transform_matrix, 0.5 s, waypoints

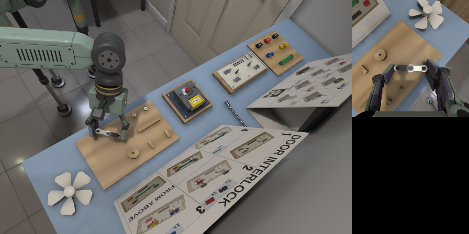R 739 94 47, 34 -24 -91, -58 -81 -1, 74. Camera 979 96 642, -32 31 -90, 42 89 16
matrix: 0.738 -0.580 0.344 0.739 -0.530 -0.814 -0.236 0.094 0.417 -0.008 -0.909 0.047; gripper: 0.074

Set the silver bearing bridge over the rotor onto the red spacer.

matrix: 0.915 -0.101 0.391 0.711 -0.164 -0.978 0.130 0.256 0.370 -0.183 -0.911 0.135; gripper: 0.065
